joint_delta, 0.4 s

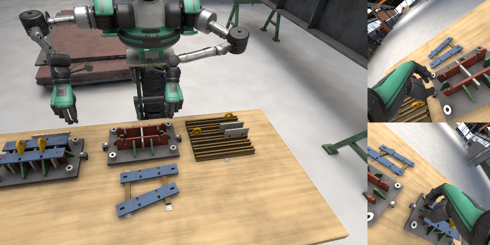R joints 82 84 -87 116 63 -54 40, 472 -347 196, 0 0 -100, 100 1 0, 17, tips 15 31 125, 24 63 125, 6 63 125, -10 41 66, -21 39 59. L joints 83 40 -97 119 37 -73 92, 455 30 160, 7 -12 -99, -100 0 -7, 17, tips 15 -31 124, 24 -62 125, 6 -63 126, -10 -40 66, -21 -39 60. Torso joints 374. Base. Camera 1187 -68 794, -71 17 -68, 19 98 4

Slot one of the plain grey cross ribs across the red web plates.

R500501500500500501500501t500500500i500501500m500500500r500500500l500500499 L506675473547505589406499t500500500i500500500m501500500r500500500l500500500 B500500500
